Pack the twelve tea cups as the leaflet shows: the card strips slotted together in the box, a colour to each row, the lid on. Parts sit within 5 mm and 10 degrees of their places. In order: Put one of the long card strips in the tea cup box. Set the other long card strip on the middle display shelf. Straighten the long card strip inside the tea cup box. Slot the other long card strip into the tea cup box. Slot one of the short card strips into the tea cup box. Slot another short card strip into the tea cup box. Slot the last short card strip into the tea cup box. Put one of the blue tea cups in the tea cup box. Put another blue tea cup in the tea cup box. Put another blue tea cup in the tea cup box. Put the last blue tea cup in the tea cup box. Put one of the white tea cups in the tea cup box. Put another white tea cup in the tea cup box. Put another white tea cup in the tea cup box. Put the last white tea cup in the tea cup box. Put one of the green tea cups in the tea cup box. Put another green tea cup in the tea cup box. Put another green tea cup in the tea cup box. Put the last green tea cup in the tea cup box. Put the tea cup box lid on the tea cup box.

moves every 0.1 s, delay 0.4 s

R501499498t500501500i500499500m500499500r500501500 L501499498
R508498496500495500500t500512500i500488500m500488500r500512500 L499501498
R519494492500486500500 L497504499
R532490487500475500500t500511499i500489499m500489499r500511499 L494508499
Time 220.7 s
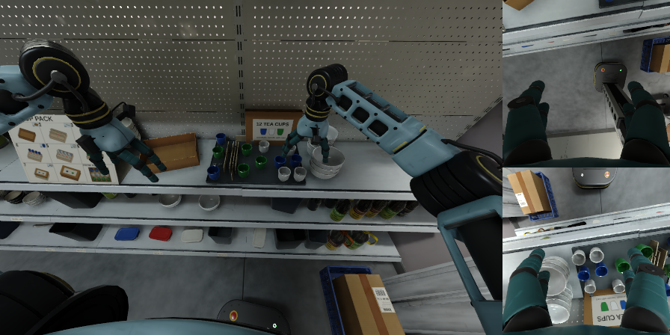C547 R543594351500600500402500517112t519434631i519566631m481566631r481434631e583555287 L427577318500600500599500483112t519566631i519434631m481434631r481566631e378546264 E510547

R544487483500465500500t500511499i500490499m500490499r500510499e535493483 L493509499
R553485479500458500500t500512500i500489500m500489500r500511500e540489478 L492511498
R557483478500455500500t500513500i500488500m500488500r500512500e540488475 L491512498
R559482477499453500500t500513500i500488500m500488500r500512500e537488474 L489514498
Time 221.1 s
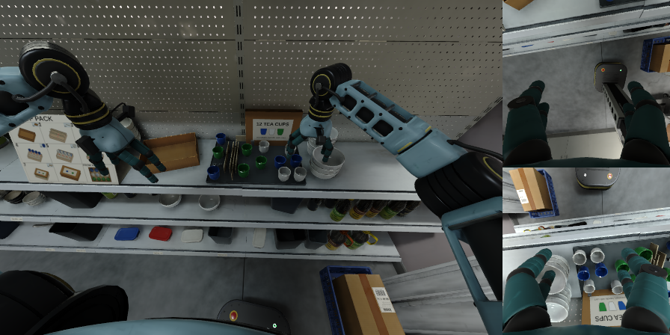C547 R546593350500600500400500509094t519445631i519555632m481555632r481445632e585555286 L426578318500600500598500483112t519566631i519434631m481434631r481566631e378546263 E510547

R560482477499452500500t500512500i500488500m500488500r500512500e536486470 L487515499
R560482477499452500500t500512500i500488500m500488500r500512500e532486471 L486515500
R560482477499452500500t500512500i500488500m500488500r500512500e522490480 L485516500e498510491
R560482476499452500500t500512500i500488500m500488500r500512500e526493471 L485517499e498509490
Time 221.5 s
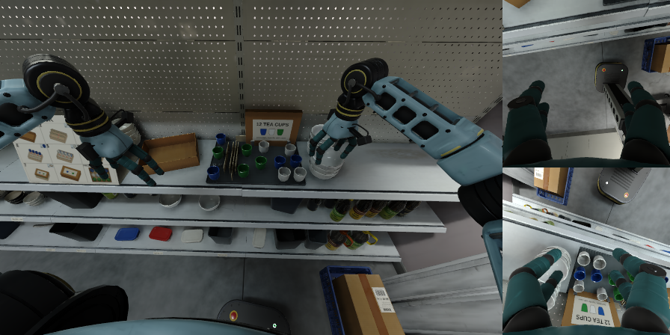C547 R562588344500600501406500466067t519460631i519543631m481543631r481457631e597553280 L423582318500600500598500483112t519566631i519434631m481434631r481566631e377550262 E510547

R560482476500451500500t500512500i500488500m500488500r500512500 L484518499
R560483476500451500500t500505500i500488500m500488500r500512500 L484518499
R560483476500452499500t500504500i500494500m500494500r500506500 L484519499
R560482477500452499500t500502500i500494500m500494500r500506500 L484518499
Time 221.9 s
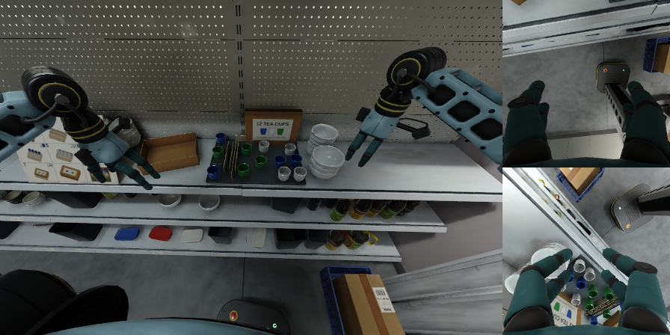C547 R580582338500600500436499423037t519476631i519529631m481529631r481471631e608548270 L418587319501600500598499483112t519566631i519434631m481434631r481566631e376555259 E510547

R559482477500452499500t500504499i500495498m500495498r500505498 L485517499
R559482477500451499500t500510497i500486495m500486495r500514495 L486516500
R559482477500451500500t500503499i500495498m500495498r500506498 L487514500e499502493
R560482477500451500500t500497501i500502501m500502501r500498501 L488513499
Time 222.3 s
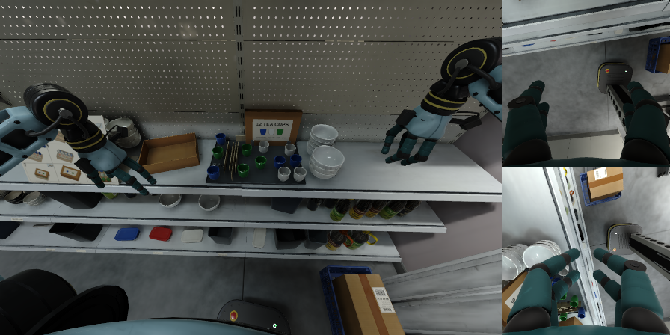C547 R599577331499600500483500401017t519484631i519518631m481518631r481482631e616547261 L413593319500600500598500483112t519566631i519434631m481434631r481566631e375558256 E510547

R560483477500452499500i500506503m500506503r500494503 L489512499
R557483477500453499500r500495502 L491510499
R553484479500456499500m500502501e502488492 L492509499
R545486482499462499500e499487494 L493508499
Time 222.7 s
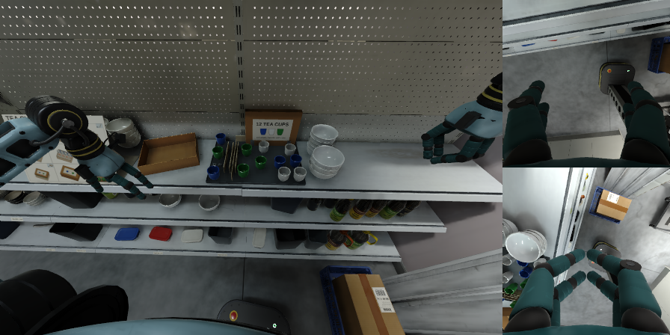C547 R618572324499600500536500407002t519490629i519509629m481509629r481492629e620546254 L409598319500600500599500483112t519566631i519434631m481434631r481566631e375561253 E510547

R536489485500470499500e500488498 L493507499
R525492489500479499500e499492499 L494506499
R514495493500488499500
hold
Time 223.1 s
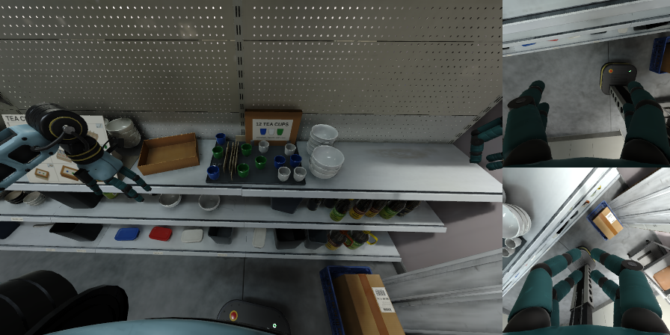C547 R634567318499600500572501431012t519486631i519514631m481514631r481486631e621544250 L406601319500600500599500483112t519566631i519434631m481434631r481566631e375561251 E510547

L499500499
hold
hold
hold
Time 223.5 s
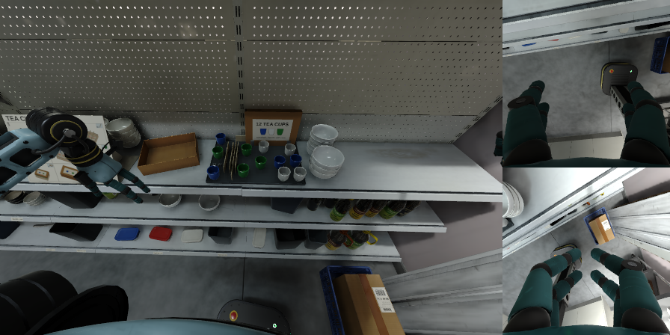C547 R644564315500600500589500454012t519486631i519514631m481514631r481486631e621541249 L404603319500600500599500483112t519566631i519434631m481434631r481566631e375562250 E510547

hold
hold
R499499498 L500499498
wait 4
B502505503
B505512507
B509520511
B513527515
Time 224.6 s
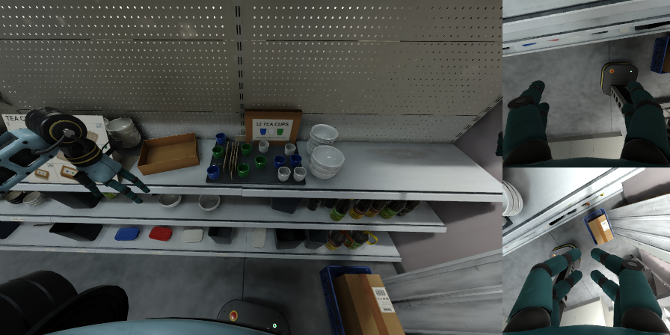C547 R644564315500600500589500455012t519486631i519514631m481514631r481486631e621541248 L404603319500600500599500483112t519566631i519434631m481434631r481566631e375562250 E510547

B516535519
B518542523
B520548527
B523553530
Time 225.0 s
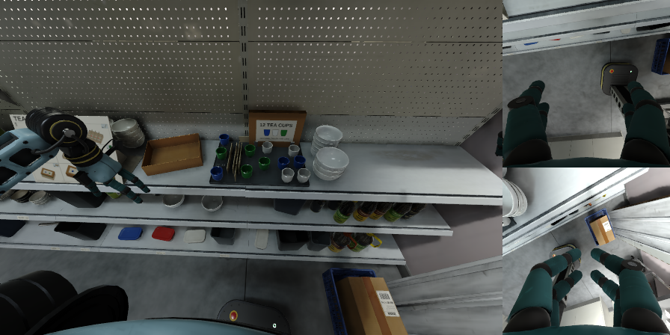C547 R643564315500600500589500455012t519486631i519514631m481514631r481486631e619541250 L403603320500600500599500483112t519566631i519434631m481434631r481566631e373562251 E510547

B525557532
B526561534
B526564535
B527565536
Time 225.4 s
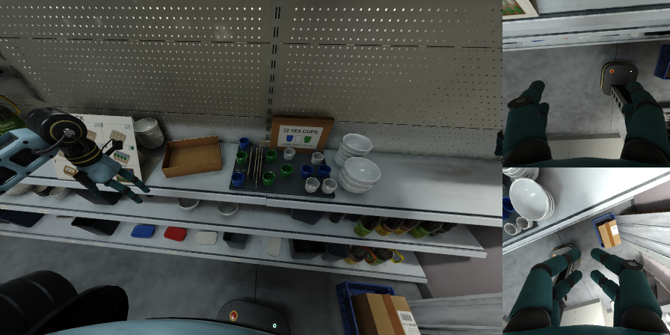C547 R643564315500600500589500455012t519486631i519514631m481514631r481486631e621541249 L404603319500600500599500483112t519566631i519434631m481434631r481566631e374562250 E510547

B527565537
B527565536
B527563535
B526560534
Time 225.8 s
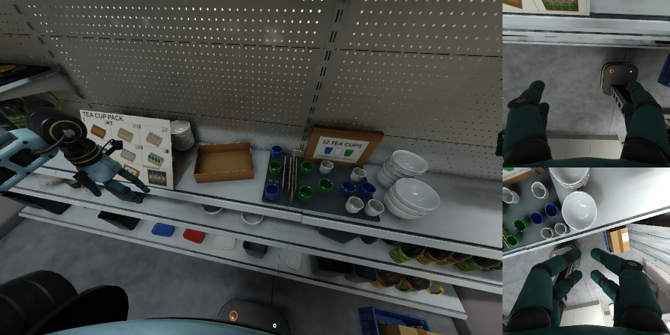C547 R644564315500600500589500455012t519486631i519514631m481514631r481486631e621541248 L404603319500600500599500483112t519566631i519434631m481434631r481566631e374562249 E510547

B524556532
B522552529
B520547526
B518541522
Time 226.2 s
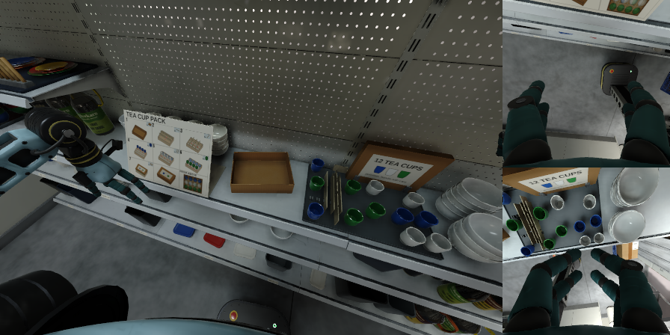C547 R644564314500600500589500455012t519486631i519514631m481514631r481486631e622541248 L404603319500600500599500483112t519566631i519434631m481434631r481566631e375562249 E510547

B515534519
B512526515
B508518511
L503498497 B505511506
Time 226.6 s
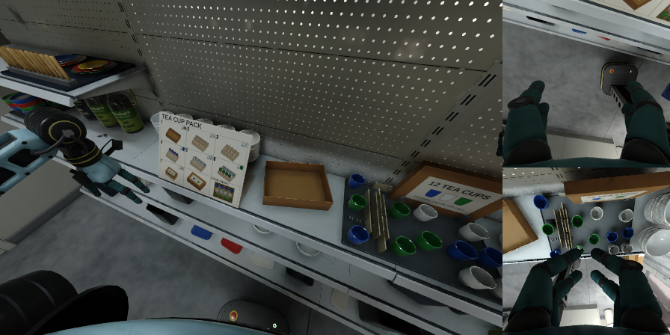C547 R644564314500600500589499455012t519486631i519514631m481514631r481486631e622541247 L404604319500600500599500483112t519566631i519434631m481434631r481566631e375562249 E510547

hold
hold
hold
hold
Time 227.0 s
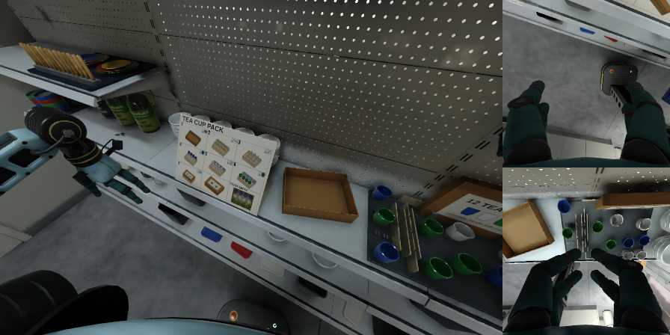C547 R644564314500600500589499455012t519486631i519514631m481514631r481486631e622541248 L405604319500600500599500483112t519566631i519434631m481434631r481566631e375562249 E510547

hold
hold
hold
hold
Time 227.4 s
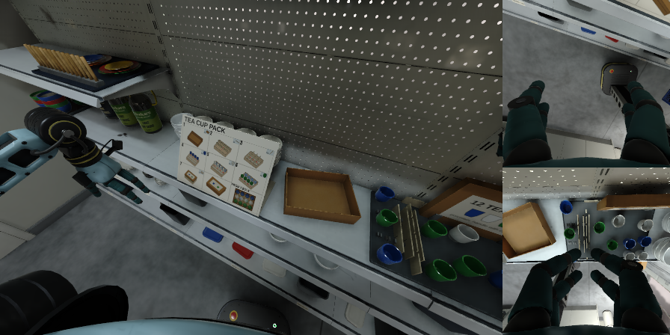C547 R644564314500600500589500455012t519486631i519514631m481514631r481486631e621541248 L404603319500600500599500483112t519566631i519434631m481434631r481566631e374563250 E510547

hold
R500501498 L500501498
R500506499e499506502 L500506499e500506501
R499515499e499515502 L500515499e500514501
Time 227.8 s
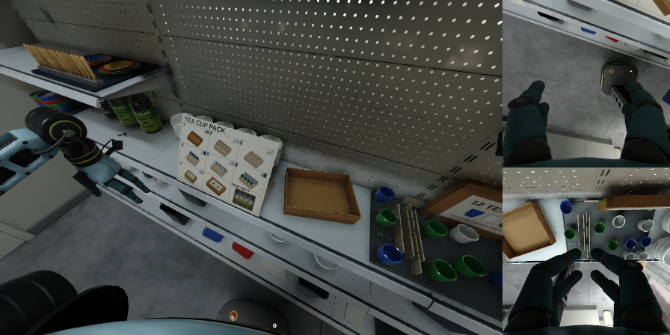C547 R644564315500600500589500455012t519486631i519514631m481514631r481486631e622541248 L404603319500600500599500483112t519566631i519434631m481434631r481566631e375562249 E510547

R499524499e499525502 L500524499e500524502
R499531499e500531500 L500532499e500529501
R500535499e501533499 L500535499e500531500
R500534498e501531499 L499534499e500529500
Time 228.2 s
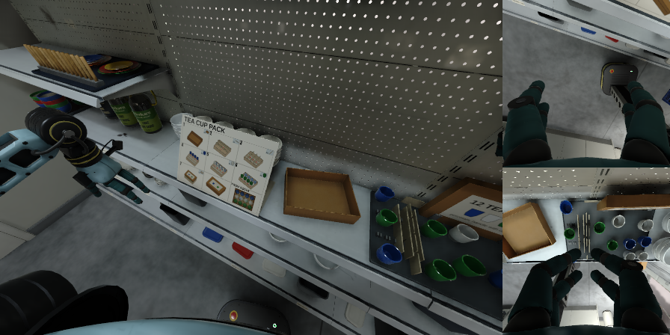C547 R644564315500600500589500455012t519486631i519514631m481514631r481486631e621541248 L404604319500600500599500483112t519566631i519434631m481434631r481566631e374562250 E510547

R500531498e500530500 L499531499e500528500
R500529498e499529501 L499529499e500529501
R499525499e498528503 L500525499e500529502
R499518499e498522504 L500518499e500524502
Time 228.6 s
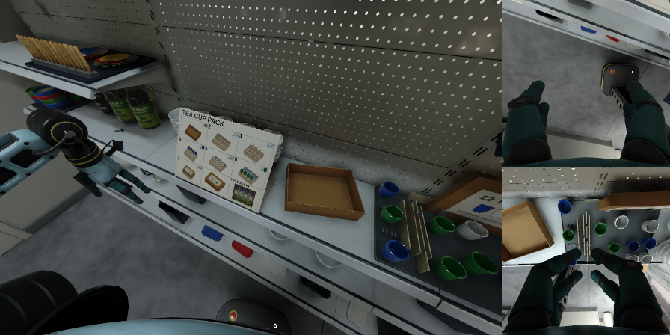C547 R644565315500600500589500455012t519486631i519514631m481514631r481486631e622541248 L404604319500600500599500483112t519566631i519434631m481434631r481566631e375562249 E510547

hold
hold
hold
hold
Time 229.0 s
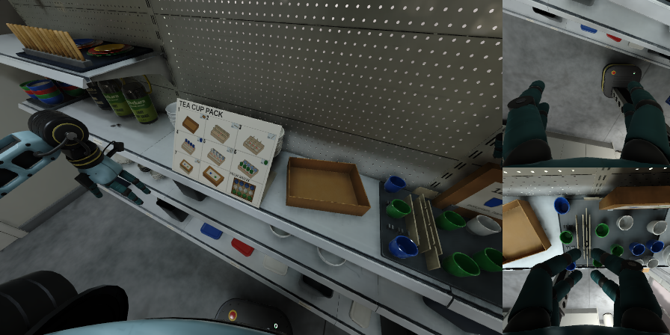C547 R644565315500600500589500455012t519486631i519514631m481514631r481486631e622541248 L404605319500600500599500483112t519566631i519434631m481434631r481566631e375562249 E510547

E498500
R500500499 E483499
E455497
E421494
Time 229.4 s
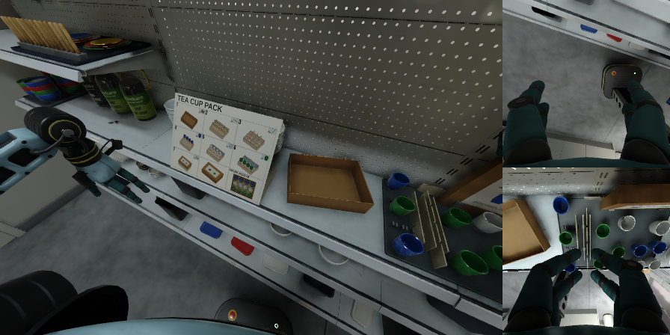C547 R644564315500600500589500455012t519486631i519514631m481514631r481486631e621540248 L404603319500600500599500483112t519566631i519434631m481434631r481566631e375562250 E510547

E390492
E372490
E368490
E379491
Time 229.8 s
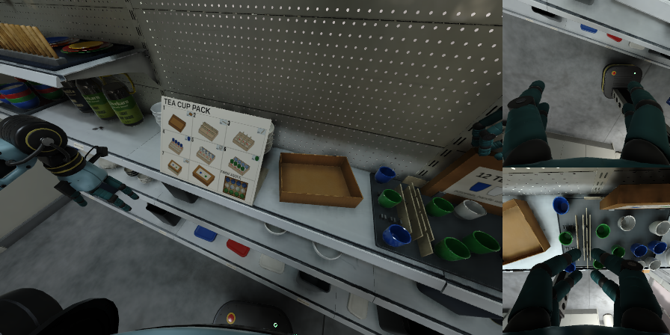C547 R634564329500600500593500464012t519486631i519514631m481514631r481486631e619541261 L395603309500600500600500493112t519566631i519434631m481434631r481566631e373562236 E504547

E404493
E440495
hold
hold
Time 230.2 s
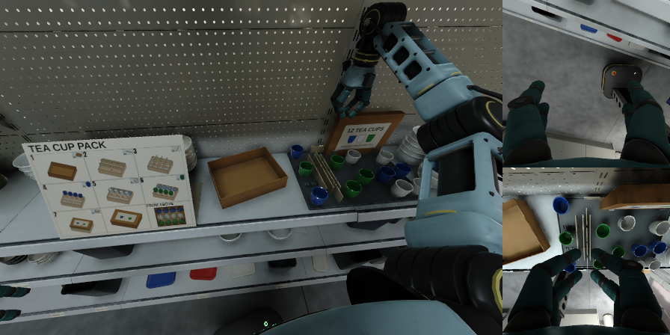C545 R565565383500600500599500516012t519486631i519514631m481514631r481486631e586541316 L369604244500600500590500545112t519566631i519434631m481434631r481566631e387563171 E474545

hold
hold
hold
hold
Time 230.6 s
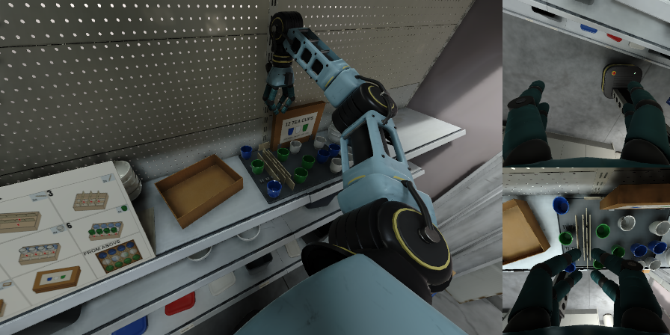C543 R522565394500600500591500542012t519486631i519514631m481514631r481486631e560542336 L370605209500600500575500567112t519566631i519434631m481434631r481566631e406564143 E458543

R504506492
R508514485
R512523476
R516530469
R519536462
R521541457
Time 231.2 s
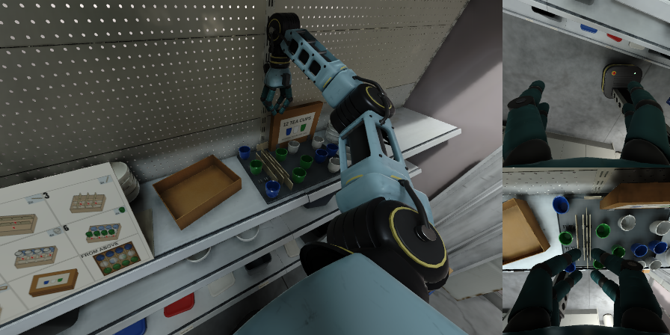C543 R521566393500600500591500542012t519486631i519514631m481514631r481486631e560542336 L370605208500600500574500567112t519566631i519434631m481434631r481566631e407564142 E458543

R522544454
R523545453
R523545452
R522545452499499501500
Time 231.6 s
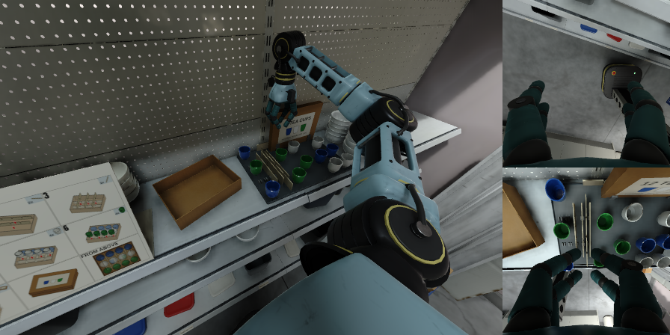C543 R526576384501600501591499543012t519486631i519514631m481514631r481486631e572548332 L370605208500600500574500567112t519566631i519434631m481434631r481566631e407564142 E458543

R522545453
R521544455
R518542461
R514539469e518505473 Le500499500
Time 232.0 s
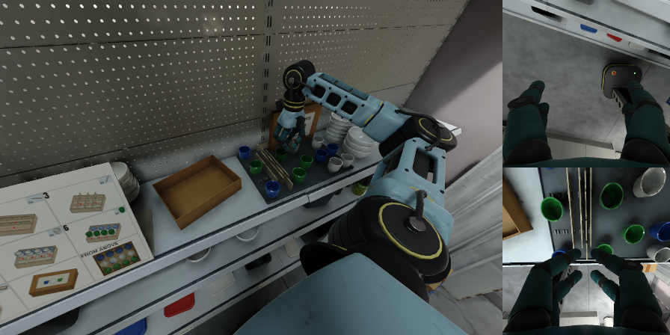C543 R532590370501600501591499542012t519486631i519514631m481514631r481486631e587553322 L370605208500600500574500567112t519566631i519434631m481434631r481566631e406564142 E458543

R509534480
R506527489
R503518495
hold
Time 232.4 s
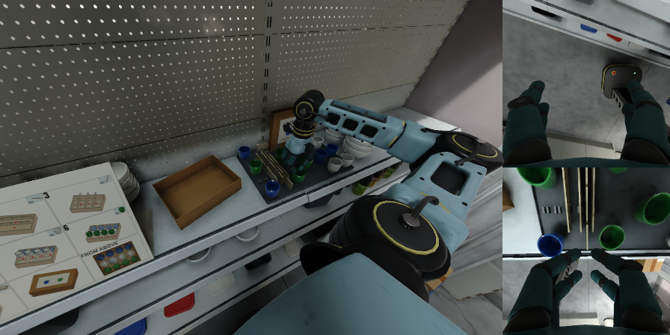C543 R538604357500600501590499543012t519486631i519514631m481514631r481486631e597555310 L370605208500600500574500567112t519566631i519434631m481434631r481566631e406564142 E458543

hold
hold
hold
R500509500
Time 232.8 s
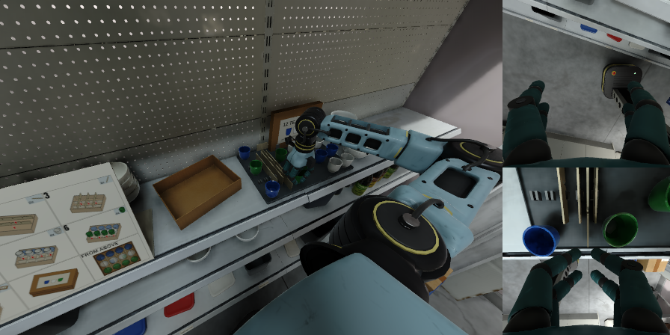C543 R540612354500600500590500543012t519486631i519514631m481514631r481486631e600556306 L370605208500600500574500567112t519566631i519434631m481434631r481566631e406563142 E458543

R500518501
R501526501
R501527501
R501525500
R501519499500500500500
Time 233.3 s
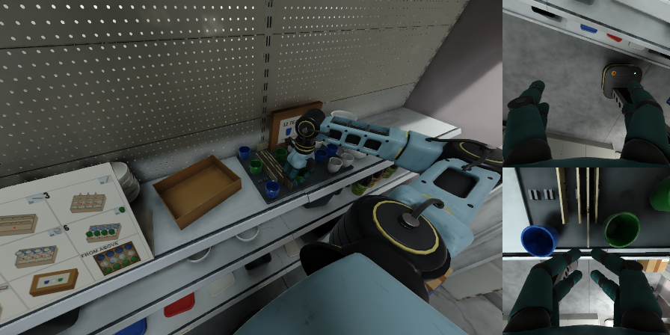C543 R540613354500600500590500543012t519486631i519514631m481514631r481486631e600556306 L370605208500600500574500567112t519566631i519434631m481434631r481566631e406563142 E458543

R501512499
hold
hold
hold
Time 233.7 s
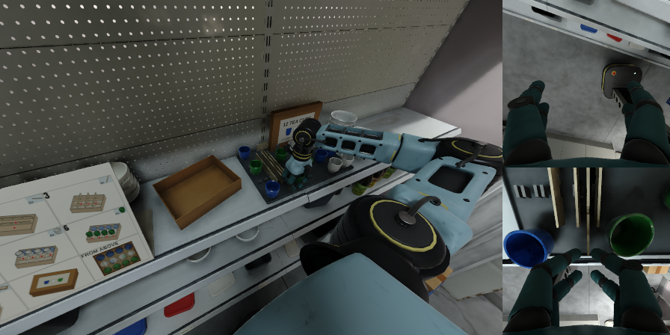C543 R540622354500600500590500543012t519486631i519514631m481514631r481486631e599556307 L370605208500600500574500567112t519566631i519434631m481434631r481566631e406563142 E458543

hold
Rt500505500i500495500m500495500r500505500
hold
Rt500505500i500494500m500495500
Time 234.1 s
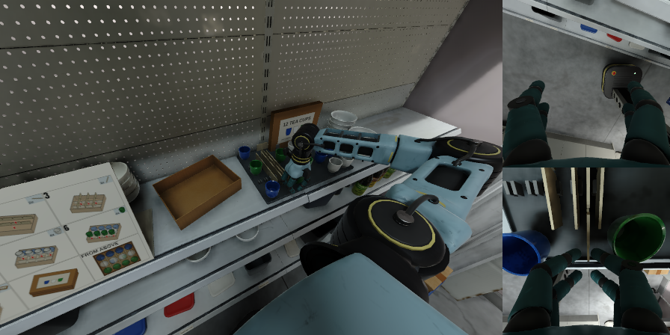C543 R540625354500600500590500543012t519486631i519514631m481514631r481486631e599556308 L370605208500600500574500567112t519566631i519434631m481434631r481566631e406563142 E458543

Rt500505500i500494500m500495500r500505500
Rt500505500i500494500m500495500r500505500
Rt500499500i500499499m500496500r500505500
Rt500503498i500493497m500496498r500504498
Rt500508496i500486493m500489494r500510494
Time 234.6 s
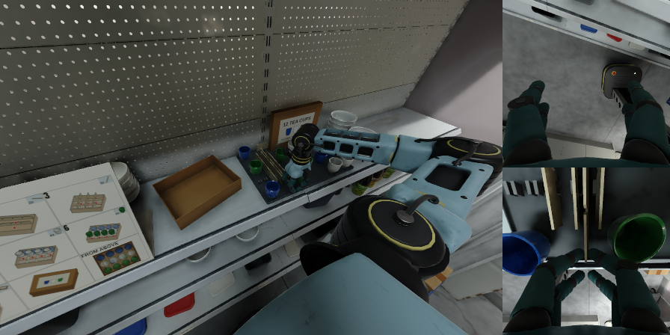C543 R540625354500600500590500543002t519491631i519509631m481509631r481490631e599556307 L370605208500600500574500567112t519566631i519434631m481434631r481566631e406563142 E458543

Rt500513494i500481490m500482490r500517490
Rt500513494i500481490m500482490
hold
hold
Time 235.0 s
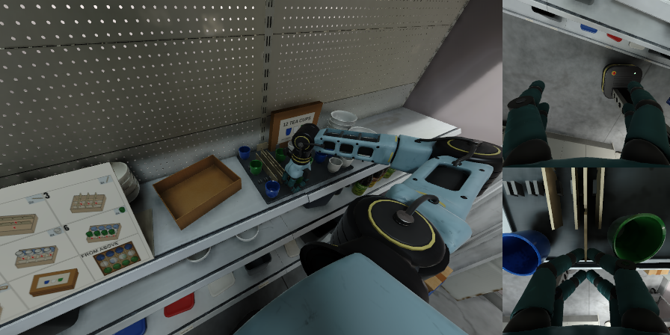C543 R540625354500600500590500543000t519492631i519507631m481506631r481494631e599556307 L370605208500600500574500567112t519566631i519434631m481434631r481566631e406563142 E458543

R502498497
R504495493
R507493487499500500500
R511492480498500499500
R512494478e510500482
R512498479498500499500e509501484
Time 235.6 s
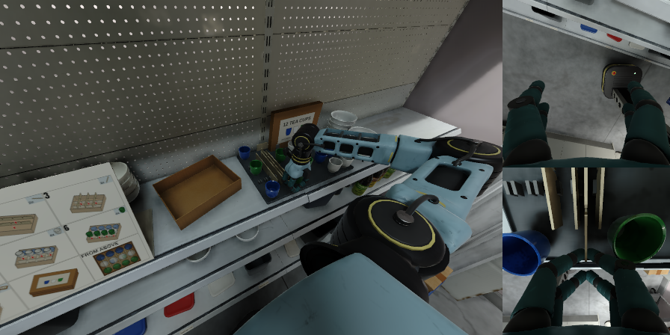C543 R540625354500600500590500543000t519493631i519507631m481505630r481494630e599556307 L370605208500600500574500567112t519566631i519434631m481434631r481566631e406563142 E458543

R509500484e506501488
Re504500493
hold
hold
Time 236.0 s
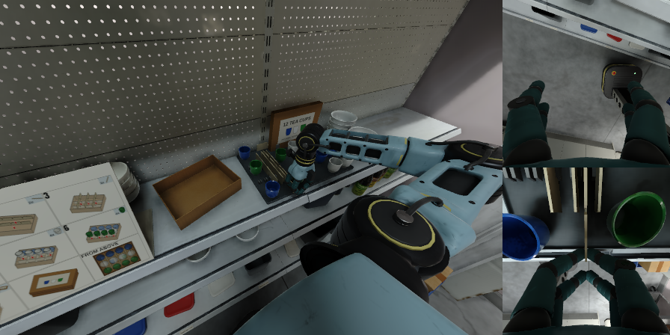C543 R543623349501600499590500543000t519493631i519507631m481505630r481494630e602555303 L370605208500600500574500567112t519566631i519434631m481434631r481566631e406564142 E458543

R501500499
hold
hold
Rt500506497i500490495m500491496r500509496
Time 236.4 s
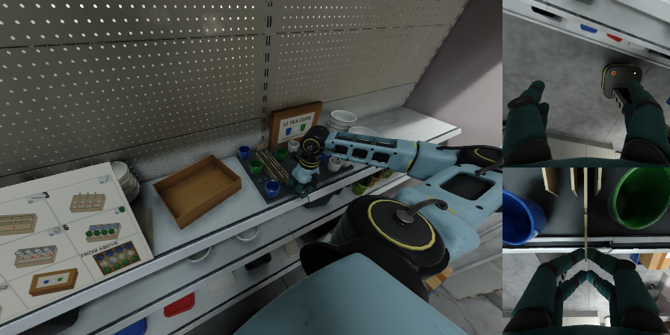C543 R545622346501600498590500543000t519493631i519507631m481505630r481494630e603555300 L370605208500600500574500567112t519566631i519434631m481434631r481566631e406563143 E458543

Rt501500500i500499500m500499500r500499500
Rt500498500i500502500m500502500r500498500
Rt500496500i500504500m500504500r500496500
Rt500494500i500507500m500507500r500495500
Ri500506499r500495500
Rt500497500m500505500r500496500
Ri500501500
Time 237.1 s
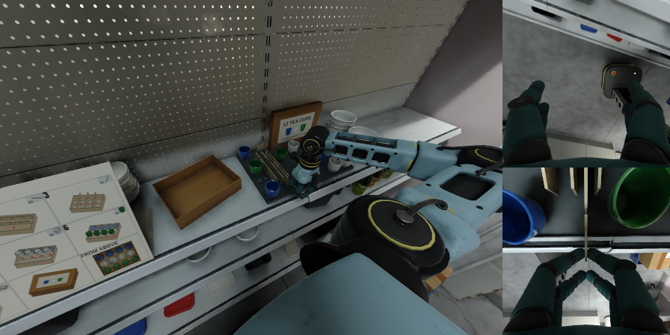C543 R545623345501600497590500543001t519491631i519508632m481506631r481492631e603555300 L370605208500600500574500567112t519566631i519434631m481434631r481566631e406563142 E458543

hold
hold
R499500503
R497500508r500499501
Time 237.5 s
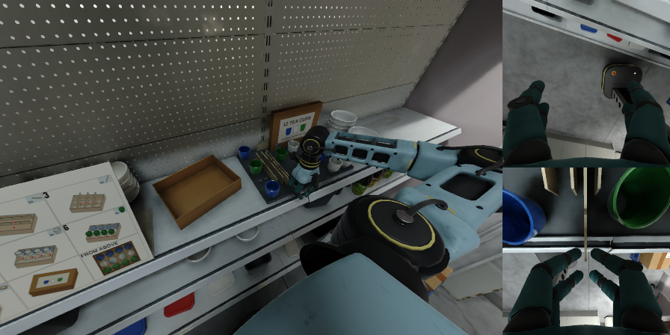C543 R545623345501600497590500543013t519486631i519514631m481513631r481487631e603555300 L370605208500600500574500567112t519566631i519434631m481434631r481566631e406563142 E458543

R493500515
R491500521
R490501522
R491501519
R493500513
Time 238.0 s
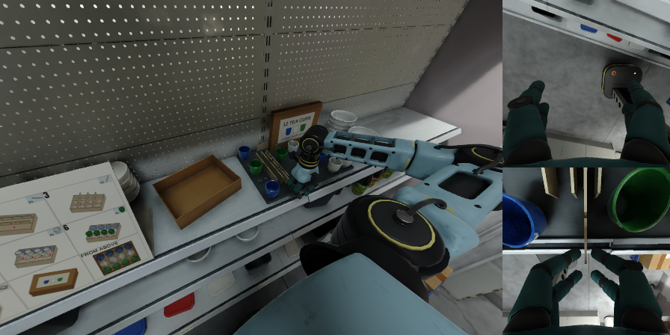C543 R544623347501600497590500543013t519485631i519514631m481514631r481486631e603555301 L370605208500600500574500567112t519566631i519434631m481434631r481566631e406563143 E458543

hold
R499499503
hold
hold
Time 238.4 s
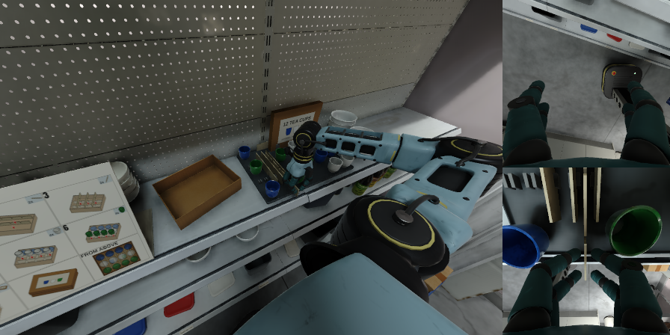C543 R541623353501600497590500543013t519485631i519514631m481514631r481485632e599555307 L370605208500600500574500567112t519566631i519434631m481434631r481566631e406563142 E458543

hold
hold
Rt500505500i500494500m500496500r500506500
hold
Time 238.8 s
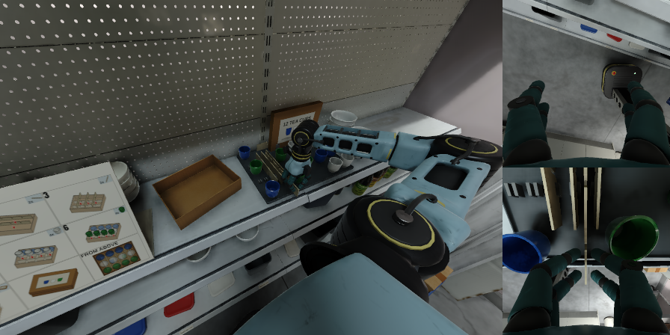C543 R540623355501600497590500543013t519485631i519514631m481514631r481485632e598555309 L370605208500600500574500567112t519566631i519434631m481434631r481566631e406563142 E458543

Rt500505500m500496500r500506499
Rt500505500i500494499m500495500r500506499
Rt500505500i500495500r500506500
Rt499500500i500499500m500495500
